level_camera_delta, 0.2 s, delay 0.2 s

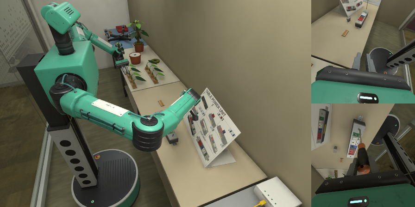R 76 708 777, -38 86 33, -67 0 -74, 32. L -281 734 1371, 41 56 -72, -86 -1 -50, 16. Base. Camera 942, -3 62 78, 100 4 0

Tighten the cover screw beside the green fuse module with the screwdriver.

R501501504499419501468 L499500500 B500500500
